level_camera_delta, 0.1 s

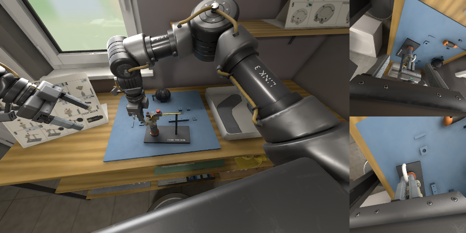R -157 418 350, -4 100 0, 2 0 100, 7. L -316 299 259, 54 83 16, -28 0 96, 87. Base. Head -16 50. Camera 1400, 0 76 65, 100 0 0

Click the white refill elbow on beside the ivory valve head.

R501507501500499497493 L500501501500500500500 B500500500
